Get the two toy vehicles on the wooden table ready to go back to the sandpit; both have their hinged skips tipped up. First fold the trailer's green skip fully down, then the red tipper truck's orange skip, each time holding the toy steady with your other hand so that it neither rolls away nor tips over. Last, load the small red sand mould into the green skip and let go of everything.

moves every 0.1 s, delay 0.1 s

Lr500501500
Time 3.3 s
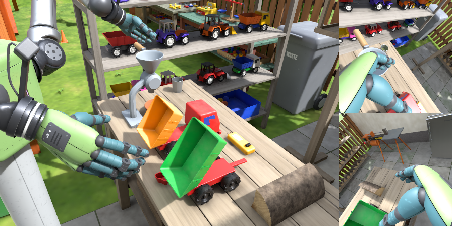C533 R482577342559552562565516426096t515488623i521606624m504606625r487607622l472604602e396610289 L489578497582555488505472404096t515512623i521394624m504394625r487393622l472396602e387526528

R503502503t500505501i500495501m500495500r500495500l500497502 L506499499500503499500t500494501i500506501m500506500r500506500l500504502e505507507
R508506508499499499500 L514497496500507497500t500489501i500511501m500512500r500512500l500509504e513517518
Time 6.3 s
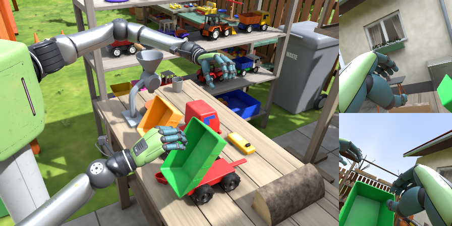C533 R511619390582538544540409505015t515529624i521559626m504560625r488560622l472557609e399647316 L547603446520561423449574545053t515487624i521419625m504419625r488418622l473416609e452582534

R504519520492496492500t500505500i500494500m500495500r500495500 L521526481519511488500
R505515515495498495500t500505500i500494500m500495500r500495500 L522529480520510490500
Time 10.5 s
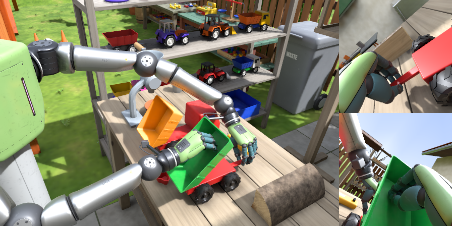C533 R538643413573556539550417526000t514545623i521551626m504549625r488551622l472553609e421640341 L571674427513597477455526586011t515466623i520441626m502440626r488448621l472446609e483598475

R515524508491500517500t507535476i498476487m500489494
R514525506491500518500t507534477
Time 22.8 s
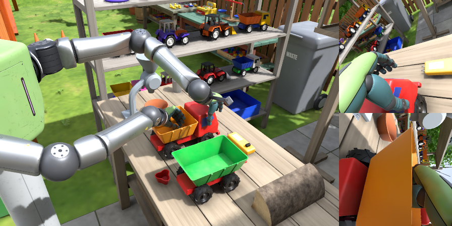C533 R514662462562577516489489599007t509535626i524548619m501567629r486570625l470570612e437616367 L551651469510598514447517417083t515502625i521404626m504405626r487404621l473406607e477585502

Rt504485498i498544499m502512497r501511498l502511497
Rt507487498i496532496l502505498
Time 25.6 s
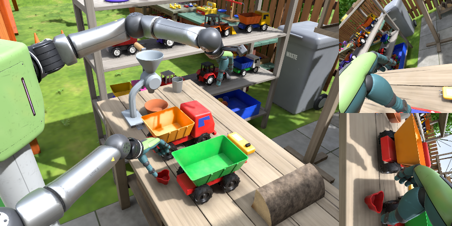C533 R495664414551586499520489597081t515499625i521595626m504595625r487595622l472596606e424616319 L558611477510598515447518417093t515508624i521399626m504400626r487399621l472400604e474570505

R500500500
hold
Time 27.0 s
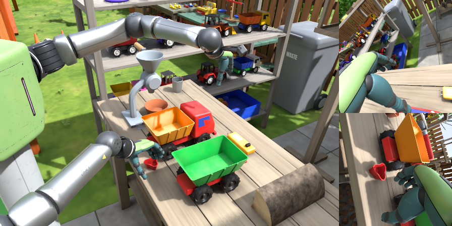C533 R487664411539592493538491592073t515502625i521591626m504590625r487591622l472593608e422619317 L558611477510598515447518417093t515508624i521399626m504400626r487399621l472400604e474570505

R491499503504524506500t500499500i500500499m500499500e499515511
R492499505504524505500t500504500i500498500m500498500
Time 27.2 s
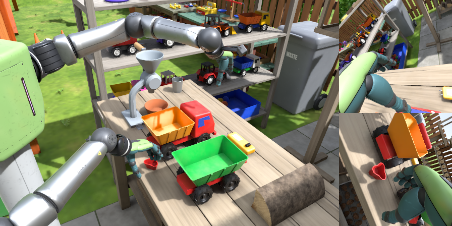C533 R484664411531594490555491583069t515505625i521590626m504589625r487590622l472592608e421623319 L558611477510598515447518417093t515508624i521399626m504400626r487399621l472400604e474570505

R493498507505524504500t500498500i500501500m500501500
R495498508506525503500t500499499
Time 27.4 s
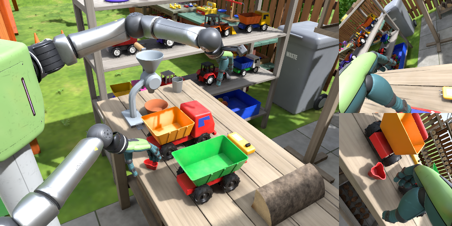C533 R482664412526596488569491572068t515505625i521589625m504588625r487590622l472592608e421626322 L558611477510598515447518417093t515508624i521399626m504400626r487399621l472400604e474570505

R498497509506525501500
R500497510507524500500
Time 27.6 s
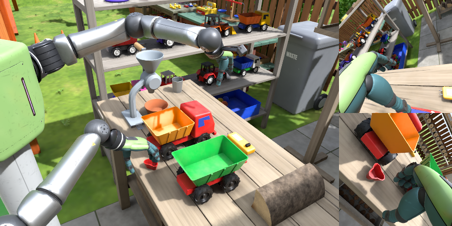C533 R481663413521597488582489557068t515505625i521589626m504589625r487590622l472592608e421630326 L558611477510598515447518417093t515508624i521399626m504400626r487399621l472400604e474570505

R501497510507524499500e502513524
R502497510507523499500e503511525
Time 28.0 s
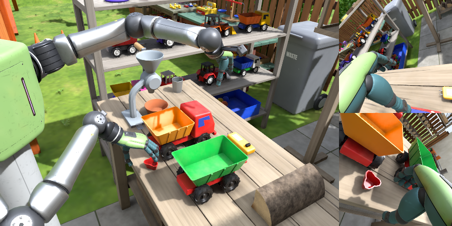C533 R481662418518598491596484523070t515504624i521590626m504589625r487590622l472592608e422637336 L558611477510598515447518417093t515508624i521399626m504400626r487399621l472400604e474570505

R503498509509524498500e510495520
R504498509509523498500e513488518
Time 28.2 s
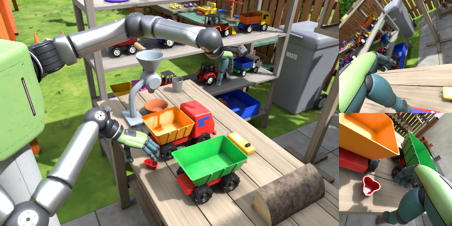C533 R482662420519598494598482505070t515504624i521590626m504589625r487590622l472592608e422638342 L558611477510598515447518417093t515508624i521399626m504400626r487399621l472400604e474570505

R505499509509522498500e513486518
R505499510510523498500e513486519
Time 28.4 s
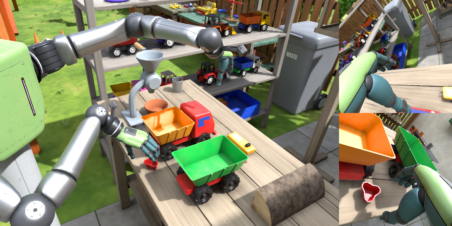C533 R483661422520598498597480486070t515504624i521590626m504589625r487590622l472592608e425636345 L558611477510598515447518417093t515508624i521399626m504400626r487399621l472400604e474570505

R505500510511523499500e511487519
R506501510512522498500e509490519
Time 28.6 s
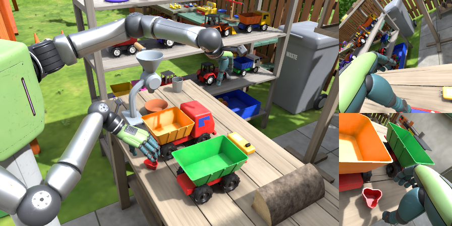C533 R484661424521598502593480468070t515504624i521590626m504589625r487590622l472592608e428633349 L558611477510598515447518417093t515508624i521399626m504400626r487399621l472400604e474570505

R507504510512521498500e503499521
R507507510512521498500e500503522
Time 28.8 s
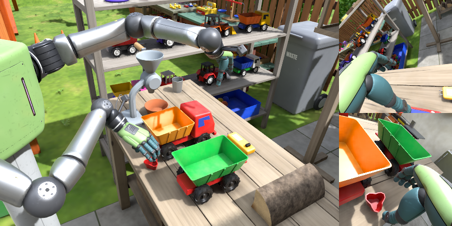C533 R485661426523597507586483452070t515504624i521590626m504589625r487590622l472592608e429631353 L558611477510598515447518417093t515508624i521399626m504400626r487399621l472400604e474570505

R506516508509515499500e497506517
R505525506505509500500e495509512
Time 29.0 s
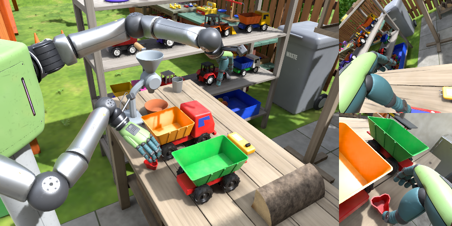C533 R487663429526596511577486437070t515504624i521590626m504589625r487590622l472592608e429631358 L558611477510598515447518417093t515508624i521399626m504400626r487399621l472400604e474570505

R504529503502504500500e493511507
R503527502501501500500e494510504
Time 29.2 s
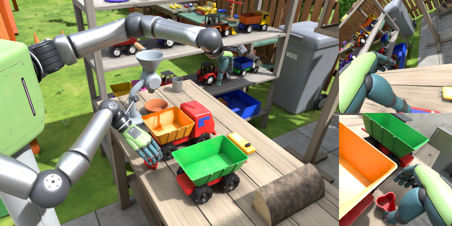C533 R488668430527595513572489431070t515504624i521590626m504589625r487590622l472592608e428633361 L558611477510598515447518417093t515508624i521399626m504400626r487399621l472400604e474570505

R502523501e495508502
R502518501
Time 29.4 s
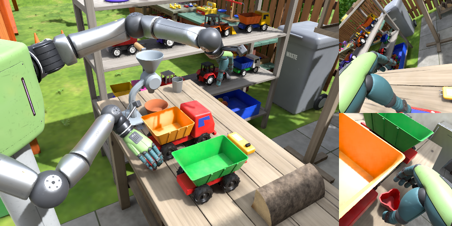C533 R489674431528595514571489430070t515504624i521590626m504589625r487590622l472592608e427635362 L558611477510598515447518417093t515508624i521399626m504400626r487399621l472400604e474570505

R501510500
R500503500
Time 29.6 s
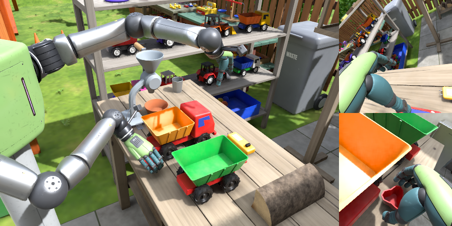C533 R489678431527595514571490430070t515504624i521590626m504589625r487590622l472592608e426637362 L558611477510598515447518417093t515508624i521399626m504400626r487399621l472400604e474570505

hold
hold
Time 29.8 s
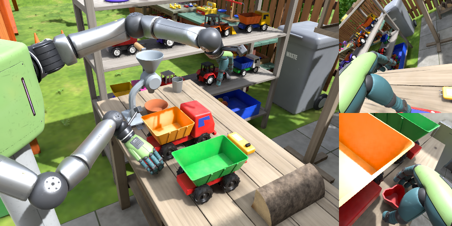C533 R489679431528595514571490431070t515504624i521590626m504589625r487590622l472592608e426637362 L558611477510598515447518417093t515508624i521399626m504400626r487399621l472400604e474570505

R501501498t500504500i500498500m500497500r500498500l500496501
R501502497t500506500i500496500m500495500r500496500l500494501
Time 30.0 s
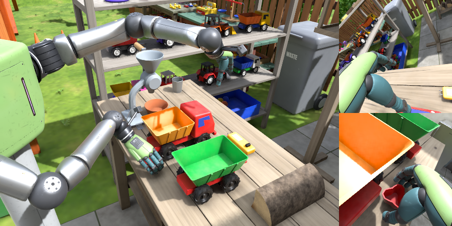C533 R489679431528595514571490431070t515504624i521590626m504589625r487590622l472591608e426637362 L558611477510598515447518417093t515508624i521399626m504400626r487399621l472400604e474570505

R501502497t500506500i500496500m500495500r500496500l500494500
Rt500506500i500496500m500495500r500496500l500496500
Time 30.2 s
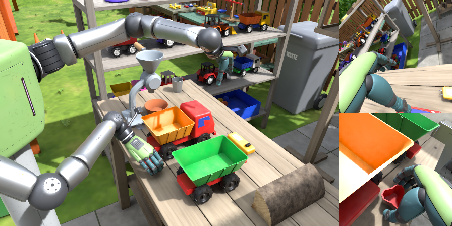C533 R490679430528595514571490431062t515509624i521587626m504585625r487588622l472586609e426637362 L558611477510598515447518417093t515508624i521399626m504400626r487399621l472400604e474570505

Rt500505500i500496500m500495500r500495500l500496500
Rt500504500i500495500m500495500r500495500l500495500
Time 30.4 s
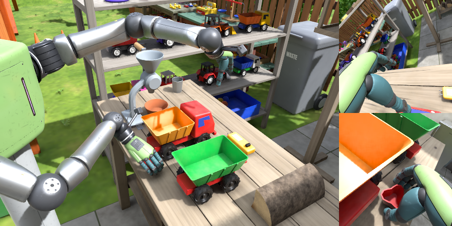C533 R490679430528595514571490431056t515512624i521585626m504582625r488585622l472584609e426637362 L558611477510598515447518417093t515508624i521399626m504400626r487399621l472400604e474570505

Rt500504500i500495500m500495500r500495500
Rt500504500i500495500m500495500r500495500l500496500
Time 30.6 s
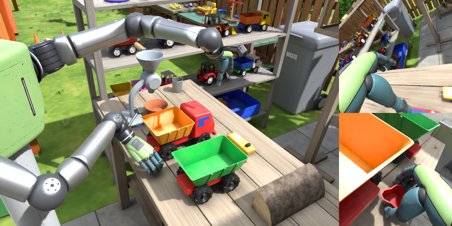C533 R490679430528595514571490431051t515514624i521581626m504579625r488582622l472580609e426637362 L558611477510598515447518417093t515508624i521399626m504400626r487399621l472400604e474570505

Ri500495500m500495500r500495500l500495500
Rt500503500i500495500m500495500r500495500l500495500
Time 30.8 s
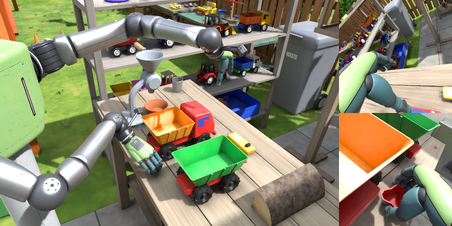C533 R490679430528595514571490431045t515517624i521578626m504576625r488579622l472578609e426637362 L558611477510598515447518417093t515508624i521399626m504400626r487399621l472400604e474570505

Rt500503500i500495500m500495500r500495500l500495500
Rt500499500i500494500m499500500r500494500l500495500
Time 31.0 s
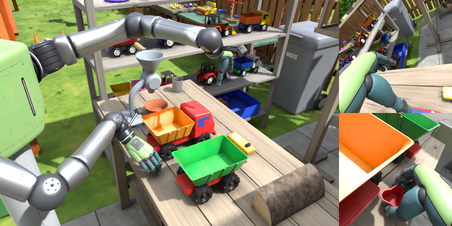C533 R490679430528595514571490431042t515517624i521575626m504574626r488575622l472574609e426637362 L558611477510598515447518417093t515508624i521399626m504400626r487399621l472400604e474570505

Ri500494500r500494500l500495500
Ri500494500m500501499r500494500l500495500
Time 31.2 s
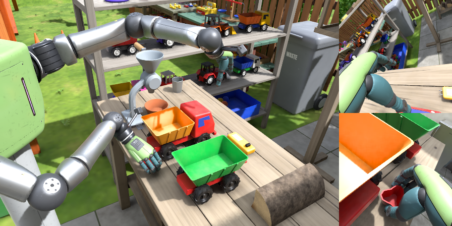C533 R490679430528595514571490431041t515516624i521571626m504574626r488572622l472571609e426637362 L558611477510598515447518417093t515508624i521399626m504400626r487399621l472400604e474570505

R500498500i500494500r500494500l500495500
R499491498i500494500r500494500l500495500
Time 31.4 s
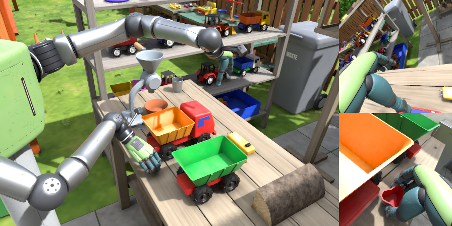C533 R490679430528595514571490431040t515516624i521567626m504574625r488568622l472568609e426637362 L558611477510598515447518417093t515508624i521399626m504400626r487399621l472400604e474570505

R498482494i500494500r500494500l500495500
R498471490499497500500i500494499r500494500l500495500
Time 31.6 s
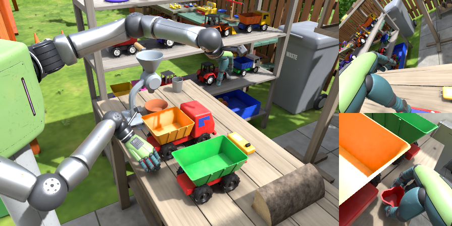C533 R489677429528595514571490431038t515516624i521564626m504575625r488564622l472565609e426637361 L558611477510598515447518417093t515508624i521399626m504400626r487399621l472400604e474570505

R498463487499493500500i500494499r500494500l500495500e509484478
R500456484498487500500i500495500r500494499l500495500e514470467
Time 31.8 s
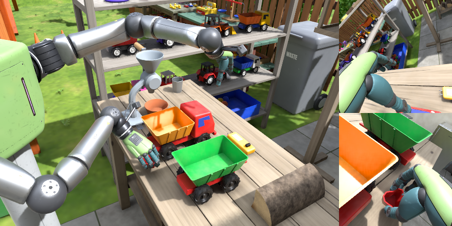C533 R489670427527595514573489433037t515515624i521560625m504575625r487560622l472561609e427635358 L558611477510598515447518417093t515508624i521399626m504400626r487399621l472400604e474570505

R502452481497481500500t500507500i500499500r500503499l501504500e516457458
R505453481497477501500t500512499i500499499m500499500r500506500e514449455
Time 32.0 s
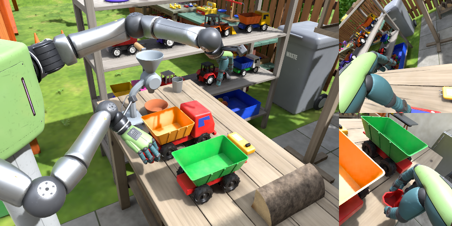C533 R489660423526595515580488442037t515514624i521558626m504575625r487557622l472558609e430630352 L558611477510598515447518417093t515508624i521399626m504400626r487399621l472400604e474570505

R508456482497476501500t501516498i500496498m500497500e507453458
R512460483496476501500t501511498r500500499e501464464
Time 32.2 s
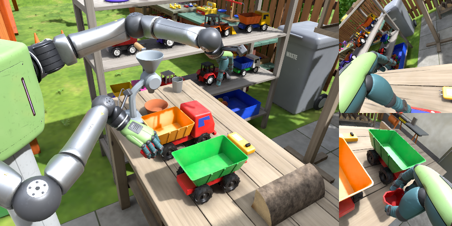C533 R490650419522596517589487457033t515519624i521560626m504575625r487563622l473564609e433619342 L558611477510598515447518417093t515508624i521399626m504400626r487399621l472400604e474570505

R516464483496477501500i499492498m500495500r500495499l500498500e497472469
R523467484497476500500t500508499m500496499e496475473
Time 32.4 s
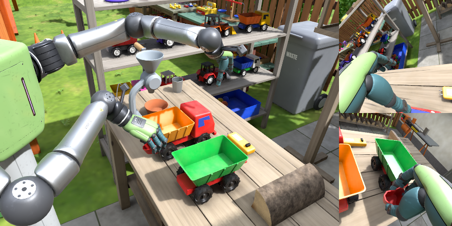C533 R493641416518597518596487474031t515521624i522560626m504574625r487563621l473564609e433611334 L558611477510598515447518417093t515508624i521399626m504400626r487399621l472400604e474570505

R529473486497476500500t500509499i499492498
R535480488497476500500t500508499r501498500
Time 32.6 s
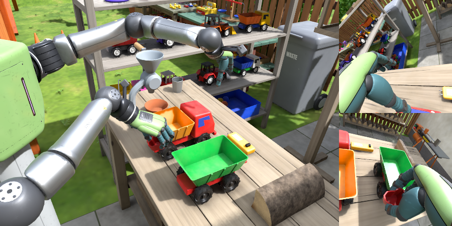C533 R498635412515597519599487492031t515520624i521559626m504572625r487561621l473562609e432605328 L558611477510598515447518417093t515508624i521399626m504400626r487399621l472400604e474570505

R541487489497477500500t500511499
R546495491497477500500t500512498i500493498
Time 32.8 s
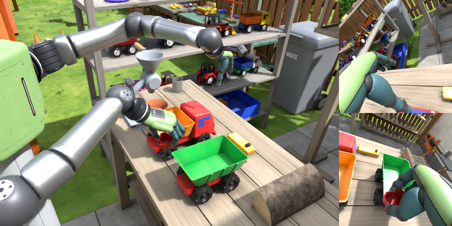C533 R505631410511598519599487510031t515519624i521559626m504572625r487560622l473562609e432601326 L558611477510598515447518417093t515508624i521399626m504400626r487399621l472400604e474570505

R549502494497477500500t500513498
R547510497497479500500e512497529
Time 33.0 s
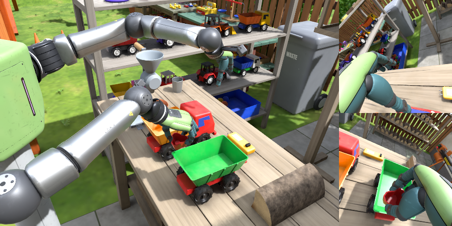C533 R515630408507598518595488528031t515520625i521559626m504572625r487561622l473562609e433599327 L558611477510598515447518417093t515508624i521399626m504400626r487399621l472400604e474570505

R544515498497482499500i499492497e513493535
R532519499498488499500m500497499e510493530
